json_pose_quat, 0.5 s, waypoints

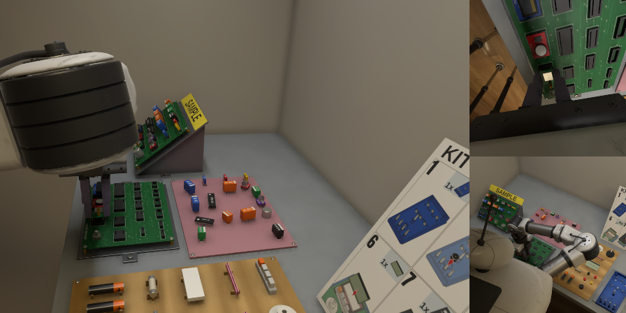R 554 99 890, -2 -16 -99, 99 -17 1, 20. Camera 496 -552 1293, 41 81 -41, 91 -42 7
{"arm": {"position": [0.554, 0.099, 0.890], "rotation": [0.057, 0.762, 0.642, -0.058], "gripper": 0.020}}

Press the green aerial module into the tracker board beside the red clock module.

{"arm": {"position": [0.553, 0.099, 0.871], "gripper": 0.000}}
